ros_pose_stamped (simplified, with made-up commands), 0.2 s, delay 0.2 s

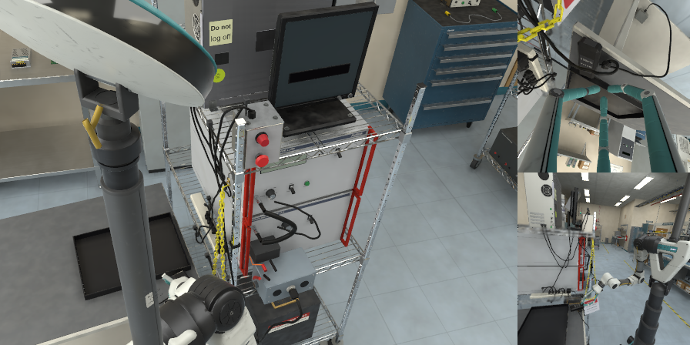R 436 -366 103, 65 -19 -74, 31 95 3, 18, tips 0 -15 200, 13 8 200, -13 7 199. Base. Camera -455 211 1608, 50 -55 -67, -70 -71 6
pose: {position: {x: 0.4360, y: -0.3662, z: 0.1033}, orientation: {x: 0.153, y: 0.919, z: -0.046, w: 0.359}}
gripper: {position: 0.0176}
thumb: {thumb_x: 0.0000, thumb_y: -0.0154, thumb_z: 0.1996}
index: {index_x: 0.0132, index_y: 0.0078, index_z: 0.1997}
middle: {middle_x: -0.0128, middle_y: 0.0073, middle_z: 0.1992}
base: {forward: 0.0000, left: 0.0000, turn_left: 0.000}

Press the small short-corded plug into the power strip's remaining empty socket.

pose: {position: {x: 0.4213, y: -0.3613, z: 0.0982}, orientation: {x: -0.006, y: 0.905, z: -0.117, w: 0.408}}
gripper: {position: 0.0178}
index: {index_x: 0.0133, index_y: 0.0077, index_z: 0.1997}
middle: {middle_x: -0.0127, middle_y: 0.0074, middle_z: 0.1993}
base: {forward: 0.0001, left: 0.0000, turn_left: 0.000}
